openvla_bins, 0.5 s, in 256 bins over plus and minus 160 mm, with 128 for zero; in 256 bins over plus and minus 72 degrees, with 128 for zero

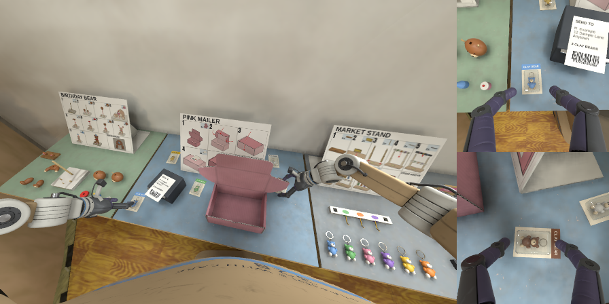R 264 167 737, -42 40 81, 45 -69 57, 77, tips 0 -47 146, 0 47 147. L -431 203 617, 9 22 97, 98 14 -12, 56, tips 0 37 146, 0 -36 147. Base. Camera 692, 0 -64 -77

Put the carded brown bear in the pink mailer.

128 128 129 128 128 128 137 128 132 128 128 124 128 128 128 128 128 128 128 113 128 128 128 128 128 128 128 128 128
